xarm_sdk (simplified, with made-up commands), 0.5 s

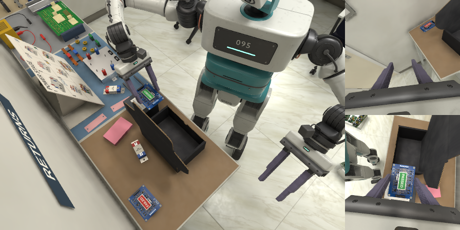R 349 -280 171, 14 37 -92, 93 -36 0, 79. L 505 240 212, 69 -25 -68, -56 -78 -28, 61. Base. Camera 746 60 888, -43 -25 -87, -45 89 -4
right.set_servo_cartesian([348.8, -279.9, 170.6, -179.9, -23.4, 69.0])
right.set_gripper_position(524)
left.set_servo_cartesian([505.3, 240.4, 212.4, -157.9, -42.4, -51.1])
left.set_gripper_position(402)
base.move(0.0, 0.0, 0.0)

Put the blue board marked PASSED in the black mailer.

right.set_servo_cartesian([410.6, -156.5, 134.4, -179.8, -24.0, 68.6])
right.set_gripper_position(459)
left.set_servo_cartesian([505.5, 240.4, 212.2, -157.9, -42.5, -51.1])
base.move(-0.1, 0.0, 0.0)
